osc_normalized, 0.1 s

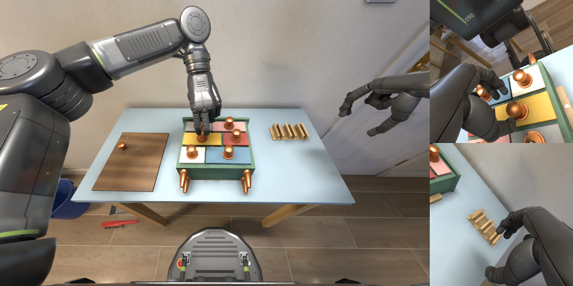R 381 -345 229, 0 0 -100, 94 33 0, 55, tips 15 12 125, 24 81 125, 6 82 125, -10 40 66, -22 39 59. L 430 40 166, 0 0 -100, 97 22 0, 38, tips 16 -20 124, 24 -73 125, 5 -73 125, -10 -41 63, -22 -40 56. Base. Head 0 46. Camera 133 -3 469, 60 0 -80, 0 -100 0

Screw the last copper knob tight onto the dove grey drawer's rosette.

[0.000, 0.000, 0.000, 0.000, 0.000, 0.000, -0.14, 0.000, 0.000, 0.000, 0.000, 0.000, 0.000, 0.000, 0.000, 0.000, 0.000, 0.000, 0.000, 0.000, 0.000, 0.000, 0.009, 0.091, 0.005, 0.002, 0.000, 0.158, 0.21, 0.000, 0.000, 0.000, 0.000, 0.000, 0.000, 0.000, 0.000, 0.000, 0.000, 0.000, 0.000, -0.002, 0.002, 0.008, 0.000, 0.000, 0.000, 0.000, 0.000]
